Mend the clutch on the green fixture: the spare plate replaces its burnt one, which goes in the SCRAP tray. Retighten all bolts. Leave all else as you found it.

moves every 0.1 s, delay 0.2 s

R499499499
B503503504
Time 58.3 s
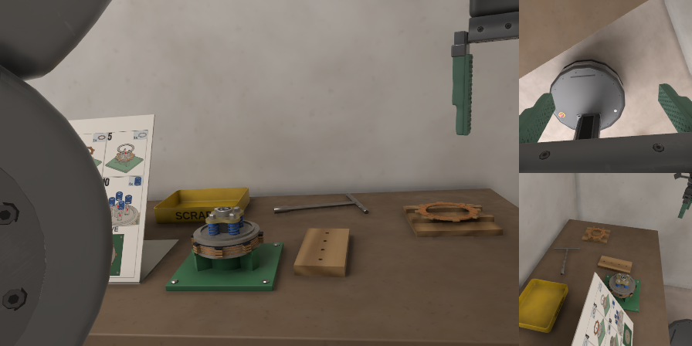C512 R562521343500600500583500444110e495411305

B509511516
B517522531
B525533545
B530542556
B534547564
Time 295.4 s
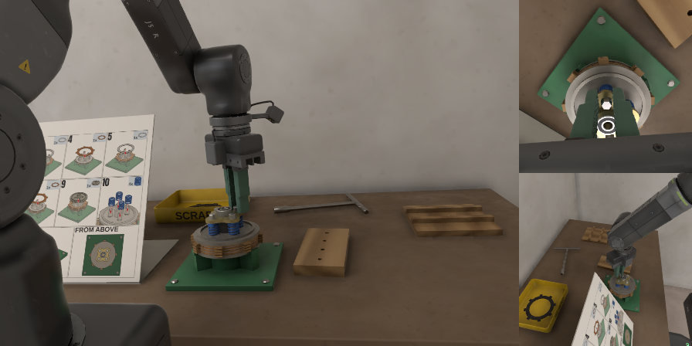C512 R489558424500600500558500419014e457422385

R499500507
R494500503
R489500498
R492500491
R500500490
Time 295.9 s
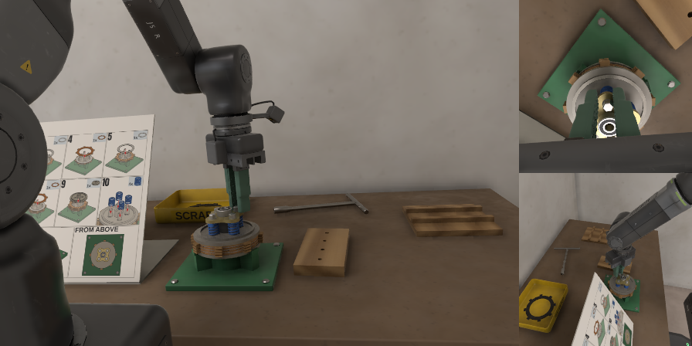C512 R489558424501600500558499419015e456422385

R509500496500500501500
R513500503
R508500508
R499500509
R489500502
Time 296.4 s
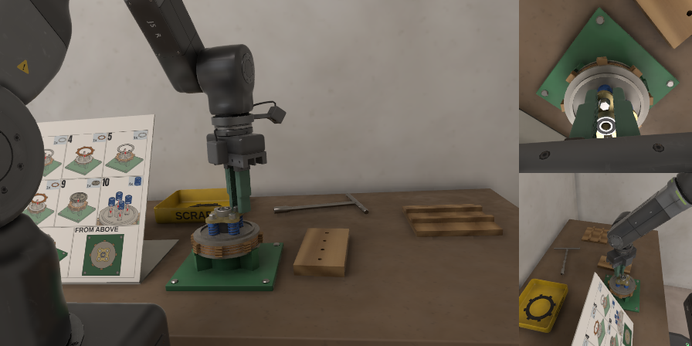C512 R490558425499600500558500419014e458422385

R486500495
R490500489
R499500489
R509500495
R513500503
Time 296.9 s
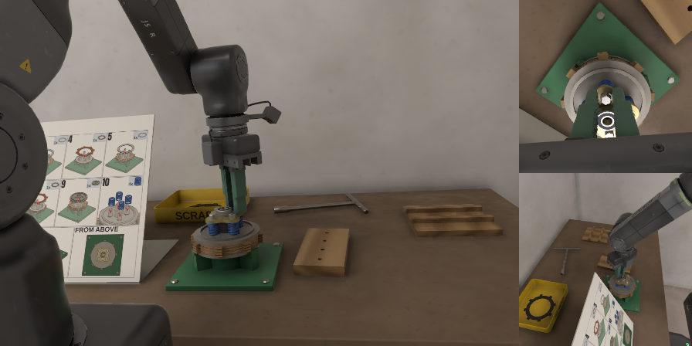C512 R488558422500600500558500419015e456421384

R508500508
R499500509
R490500502
R486500495
R490500489
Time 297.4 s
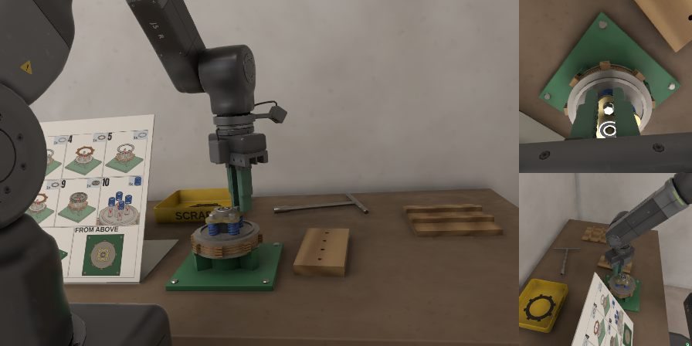C512 R490558425500600500558500419015e457422385

R500500489
R509500496
R513500503
R508500508
R498500509
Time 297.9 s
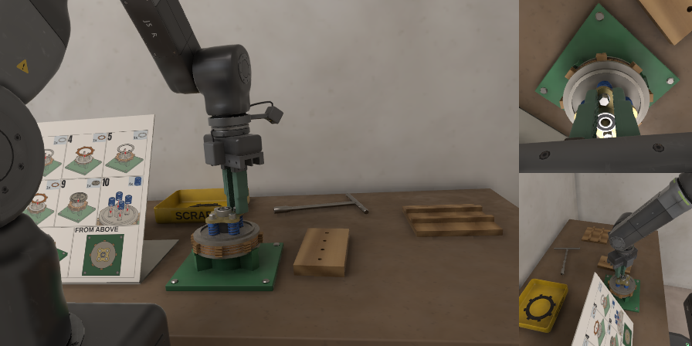C512 R490558424499600500559500419015e457422385

R489500502
R486500495
R490500489
R500500489
R510500496
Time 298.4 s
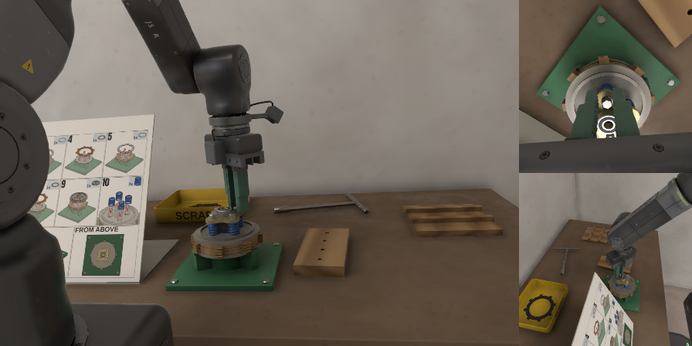C512 R488558423501600500558499419014e456421384

R513500503
R508500508
R499500509
R489500502
R486500495
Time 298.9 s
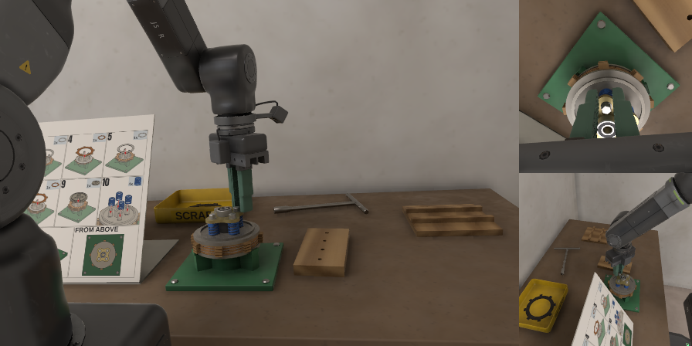C512 R490558425500600500558500419015e457422386

R490500489
R500500490
R510500496
R514500503
R508500508
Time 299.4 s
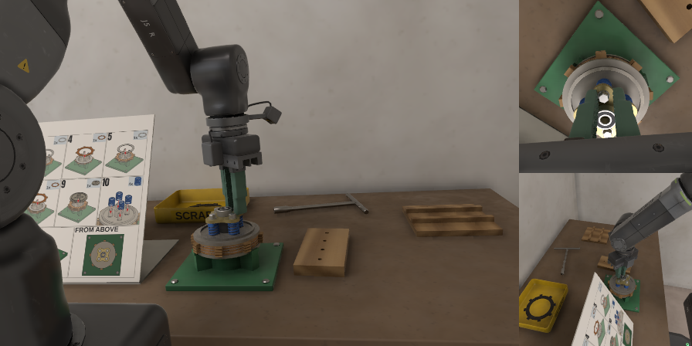C512 R488558423500600500559500419015e457421384

R499500509
R489500502
R486500495
R492500495
R502500499
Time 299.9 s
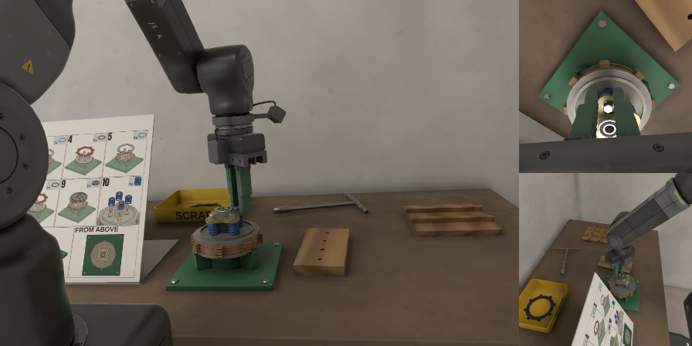C512 R489558424500600499558499419015e456422385

R505500500
hold
R501500500
hold
hold
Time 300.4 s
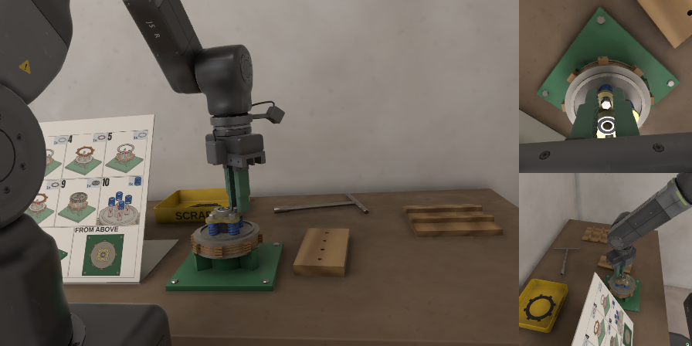C512 R489558424500600500558500419014e457422385

hold
R500500504
R499500507
R493500502
R489500497
R492500492
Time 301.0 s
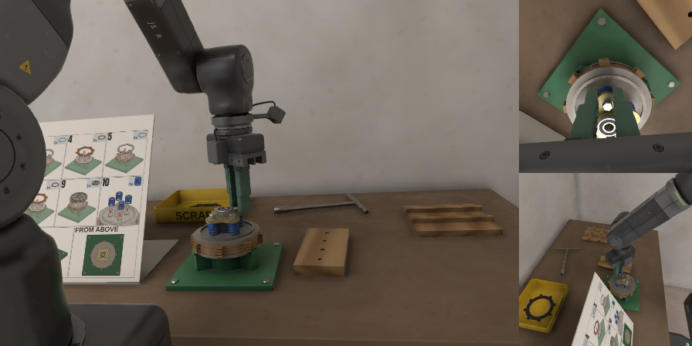C512 R489558425500600499558499419015e457422385

R501500490
R509500495
R513500503
R508500508
R498500509
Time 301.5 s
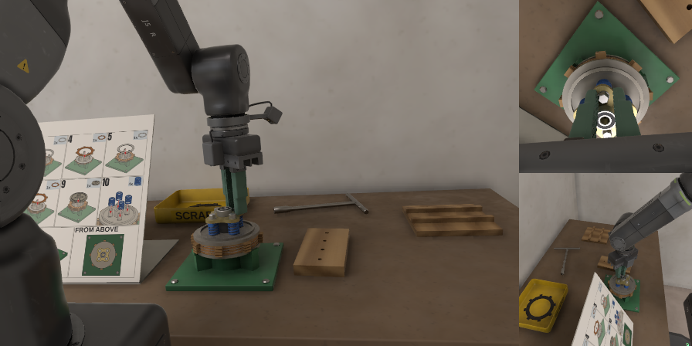C512 R489558423500600500558500419015e457422385

R489500502
R486500495
R490500490
R500500489
R509500495
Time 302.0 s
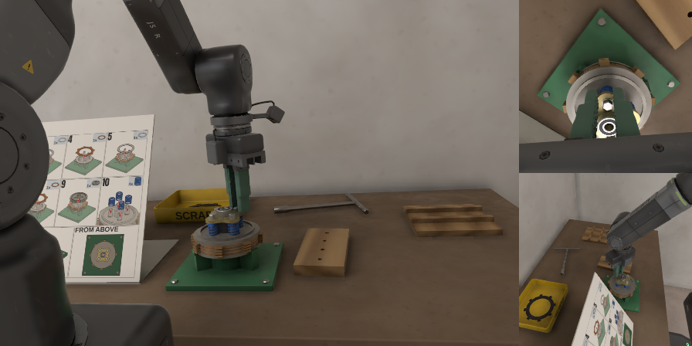C512 R488558424501600500558499419015e456421384

R513500503
R508500503
R499500501
hold
R498500499
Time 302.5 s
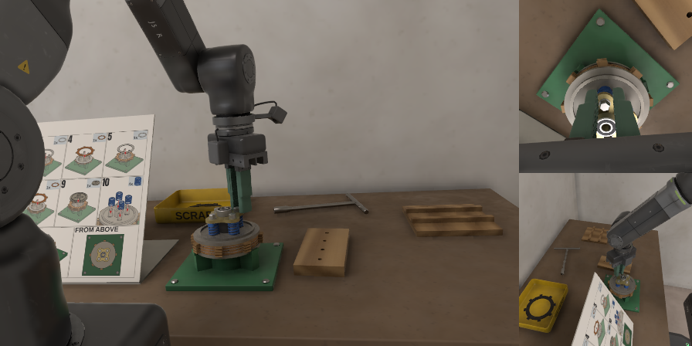C512 R490558424499600500558500419014e457422385

hold
hold
R498499501500480500500
R497498502500460500500
R496498501500453500500
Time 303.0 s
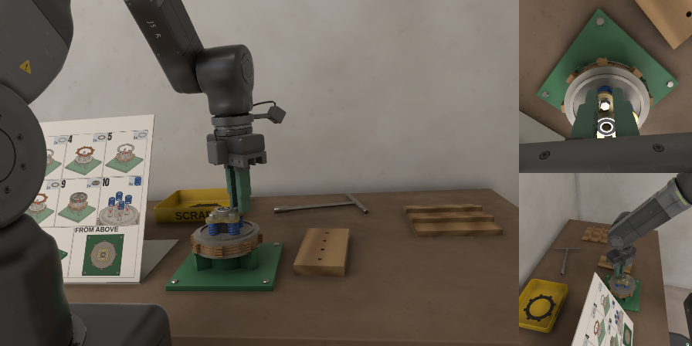C512 R489558424500600500574500432014e457422385

R497498500500456500485
R498499500500472500500
hold
hold
R499500500501503500500
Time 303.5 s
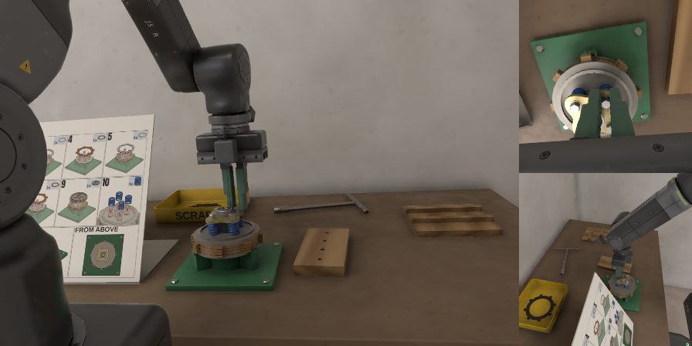C512 R488557425500600500598500478008e456422385

R500500499501518500500
R501500499500535500500
R501500498500543500500
R501500498500545500500
R501500497500545500500
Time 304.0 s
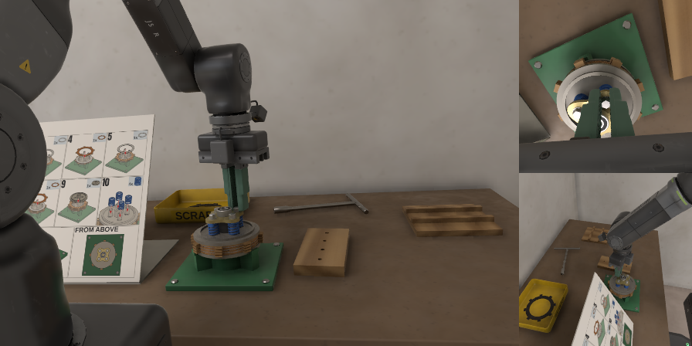C512 R489557424500600500575500434008e456422385

R500500497500542500500
R500500498500527500500
hold
hold
R500500500500501499500
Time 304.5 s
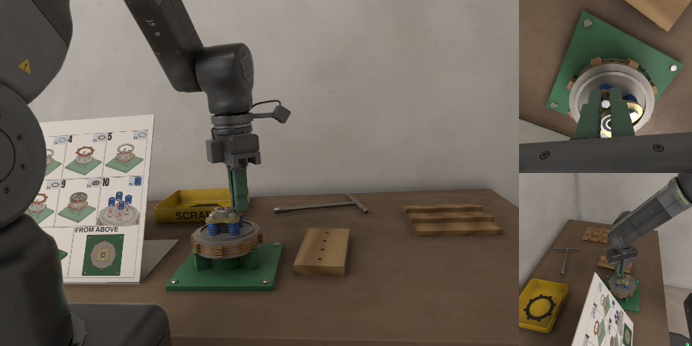C512 R489557424500600500536500407008e457421384

hold
hold
R500500500500501500510
R500500500500501500507
hold
hold
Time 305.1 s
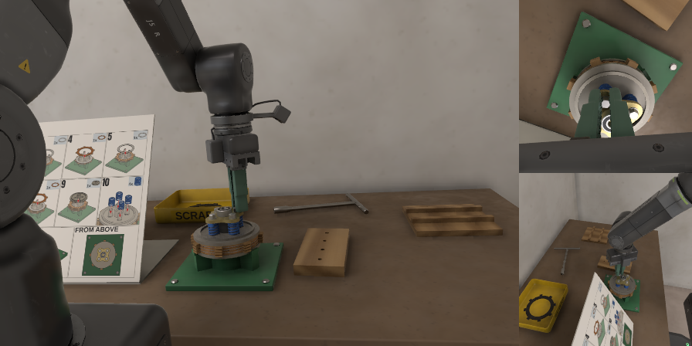C512 R489557423500600500536500407008e457421384

hold
R499499499
R499498499
R499491499
R499483499501500500540
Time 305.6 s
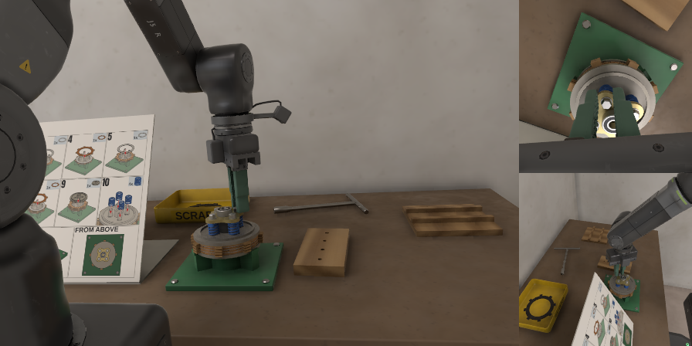C512 R489557424500600500535500406015e457421384

R499471499501500500540
R500462499500500500540
R500459499499500500540
R499462499500500500540
R499471499500500500540
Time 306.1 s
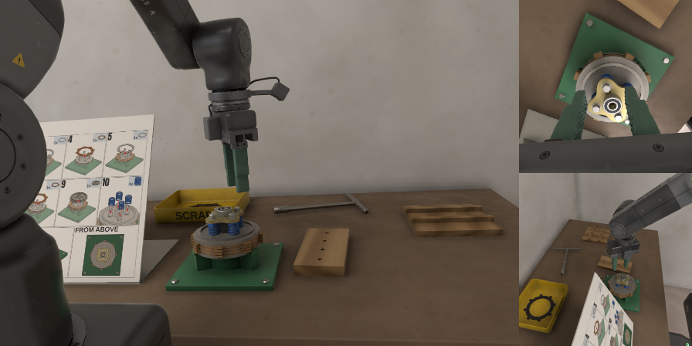C512 R489543424500600500535500406061e452415373

R499481499500500500520
R500491500
hold
hold
hold
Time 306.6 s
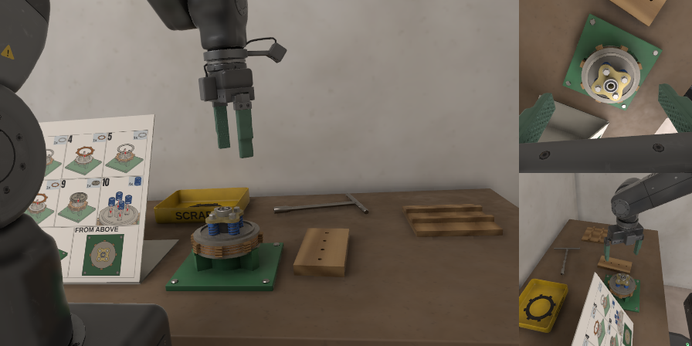C512 R489532424500600501535501406110e450412366

hold
hold
hold
hold
hold
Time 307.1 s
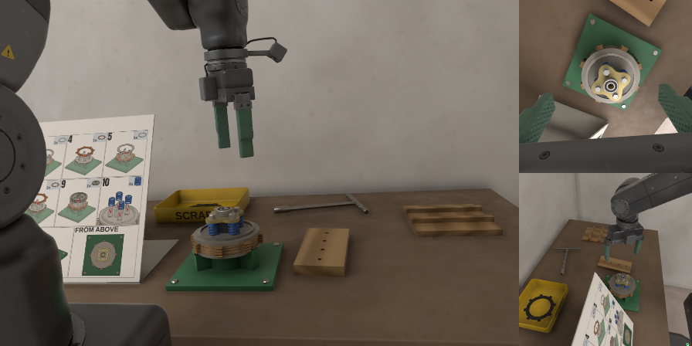C512 R489532424500600500535500406110e450412366

hold
hold
hold
hold
hold
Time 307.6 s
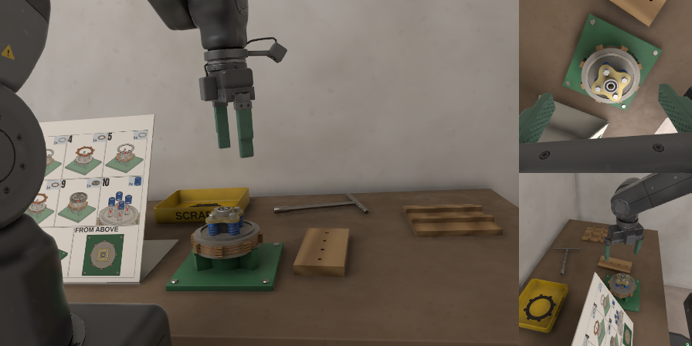C512 R489532424500600500535500406110e450412366

done
